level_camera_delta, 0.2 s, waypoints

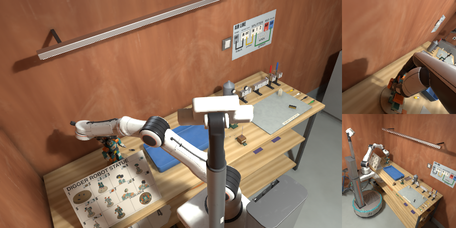R -509 1034 1016, -21 96 16, 57 -1 82, 3, tips 22 47 177, 23 78 179, 9 64 89, -15 61 79, -32 59 72. Base. Camera 1251, -8 65 75, 99 12 0

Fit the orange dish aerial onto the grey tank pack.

R500499500500500500502t500498500i500500500m500500501r500500500l501500500 B500500500
